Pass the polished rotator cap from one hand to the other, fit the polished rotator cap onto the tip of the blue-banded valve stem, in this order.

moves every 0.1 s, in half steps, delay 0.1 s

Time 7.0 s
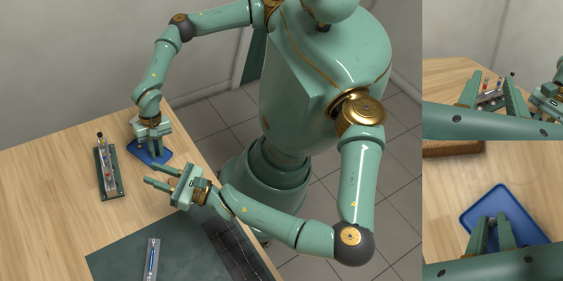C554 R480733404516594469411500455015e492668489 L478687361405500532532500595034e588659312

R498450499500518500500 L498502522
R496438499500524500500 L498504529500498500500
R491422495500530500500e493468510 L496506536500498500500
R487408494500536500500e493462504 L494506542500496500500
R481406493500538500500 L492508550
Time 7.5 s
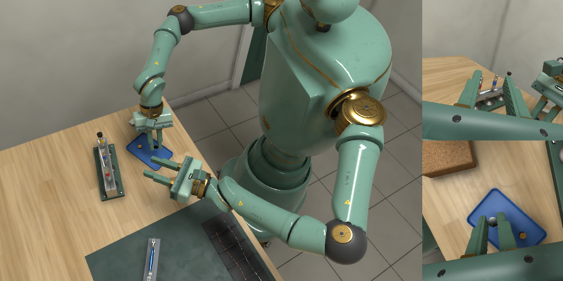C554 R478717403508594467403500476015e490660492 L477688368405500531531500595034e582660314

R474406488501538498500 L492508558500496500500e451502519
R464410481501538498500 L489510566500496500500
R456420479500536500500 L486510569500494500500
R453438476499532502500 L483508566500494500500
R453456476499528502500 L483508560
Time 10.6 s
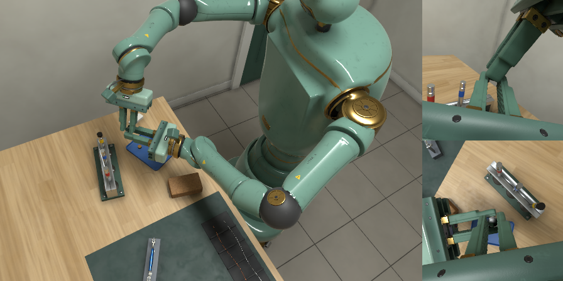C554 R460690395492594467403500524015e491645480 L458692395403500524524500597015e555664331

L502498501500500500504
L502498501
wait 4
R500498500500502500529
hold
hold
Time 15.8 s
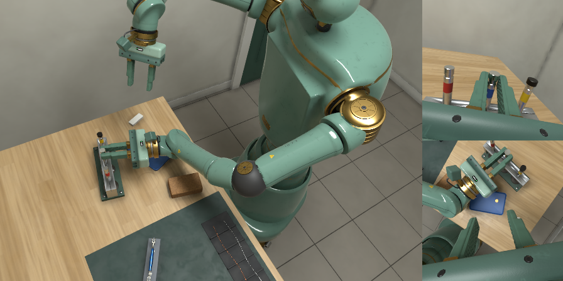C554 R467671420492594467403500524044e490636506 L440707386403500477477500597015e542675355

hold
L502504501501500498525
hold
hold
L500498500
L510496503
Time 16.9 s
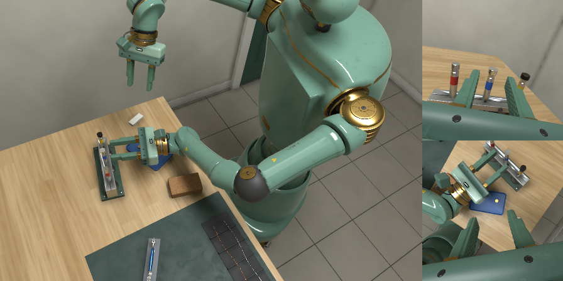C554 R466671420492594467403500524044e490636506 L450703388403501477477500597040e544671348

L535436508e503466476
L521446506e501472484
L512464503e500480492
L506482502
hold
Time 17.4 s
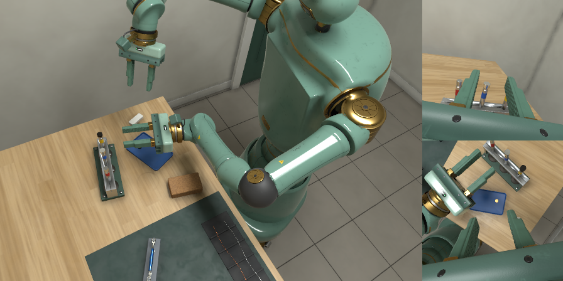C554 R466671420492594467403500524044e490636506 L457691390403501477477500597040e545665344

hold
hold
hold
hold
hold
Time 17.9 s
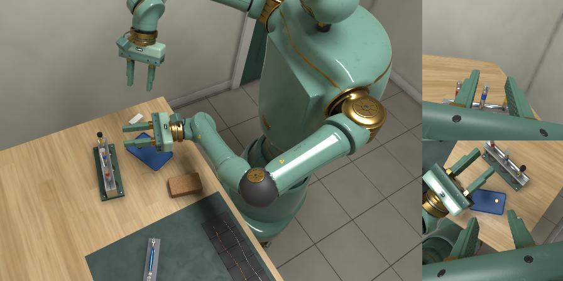C554 R466671420492594467403500524044e490636506 L457690390403501477477500597040e545665344

hold
hold
hold
hold
hold
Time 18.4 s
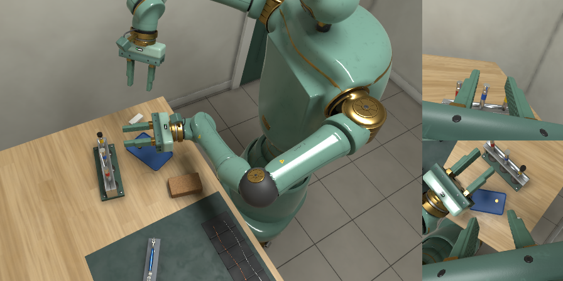C554 R466671420492594467403500524044e490636506 L457690390403501477477500597040e545665344

done
